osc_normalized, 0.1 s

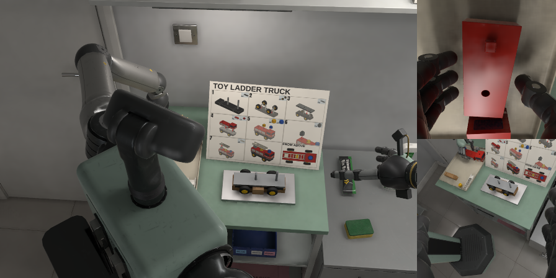R 549 -107 512, -9 78 -61, 97 -8 -24, 126, tips 0 -75 145, 23 74 147, 0 74 147, -23 74 147. L 361 597 36, 0 0 -100, 69 72 0, 64, tips 0 42 145, 23 -40 146, 0 -40 146, -23 -40 147. Base. Camera -109 -486 1443, 34 54 -77, 83 -56 -3

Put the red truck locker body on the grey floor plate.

[0.000, 0.000, 0.000, 0.000, 0.000, 0.000, -1.00, 0.000, 0.000, 0.000, 0.000, 0.000, 0.000, 0.000, 0.000, 0.000, 0.000, 0.000, 0.000, 0.000, 0.000, 0.000, 0.000, 0.000, 0.000, 0.14, 0.000, 0.000, 0.000, 0.000, 0.007, 0.000, 0.000, 0.006, 0.000, 0.000, 0.000, 0.000, 0.000, 0.000, 0.000]
